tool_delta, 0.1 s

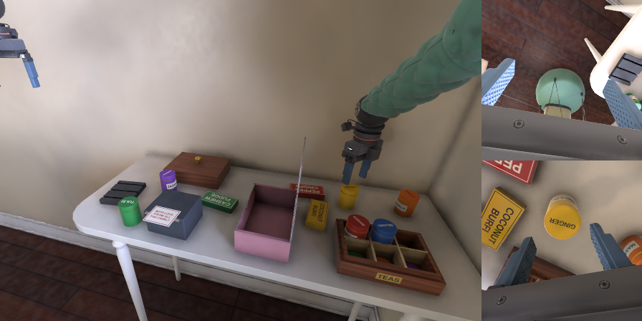R 352 391 630, 0 100 0, 87 1 50, 68. L -684 155 765, 0 100 0, 100 0 1, 110. Base. Camera 505, 1 47 88, 100 -1 0

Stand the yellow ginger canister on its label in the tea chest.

R504503505499500500500 L499500499 B500500500
